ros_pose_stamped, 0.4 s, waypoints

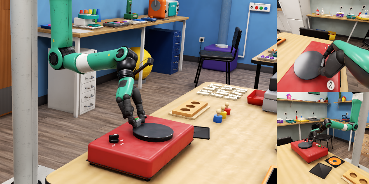R 574 -198 120, 47 0 -88, -1 -100 0, 23, tips 22 29 153, 23 89 155, 9 56 78. Camera 1215 -1503 626, -43 86 -26, 89 46 6
pose: {position: {x: 0.5745, y: -0.1981, z: 0.1200}, orientation: {x: 0.971, y: -0.004, z: 0.240, w: 0.000}}
gripper: {position: 0.0233}
thumb: {thumb_x: 0.0224, thumb_y: 0.0287, thumb_z: 0.1527}
index: {index_x: 0.0229, index_y: 0.0892, index_z: 0.1553}
middle: {middle_x: 0.0088, middle_y: 0.0556, middle_z: 0.0781}

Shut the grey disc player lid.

pose: {position: {x: 0.5751, y: -0.1988, z: 0.1651}, orientation: {x: 0.971, y: -0.003, z: 0.237, w: 0.000}}
gripper: {position: 0.0501}
thumb: {thumb_x: 0.0211, thumb_y: 0.0080, thumb_z: 0.1527}
index: {index_x: 0.0211, index_y: 0.1082, index_z: 0.1541}
middle: {middle_x: 0.0088, middle_y: 0.0527, middle_z: 0.0894}
